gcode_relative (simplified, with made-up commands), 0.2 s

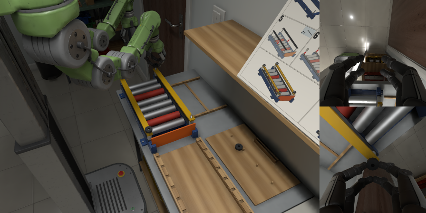R 488 247 127, 13 16 -98, -76 65 0, 23, tips 18 -19 146, 18 20 146, -18 6 142, -18 -6 142. L 433 493 150, 0 0 -100, 100 0 0, 39, tips 18 28 146, 18 -28 147, -18 -28 147, -18 27 147. Base. Camera 118 -758 799, 25 69 -68, 92 -39 -5

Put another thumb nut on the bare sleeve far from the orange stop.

T1 G91 G1 X0.4 Y0.3 Z-3.1 A0.0 B0.0 C0.0 S7.8
T2 G91 G1 X0.0 Y0.0 Z0.0 A0.0 B0.0 C0.0 S39.6
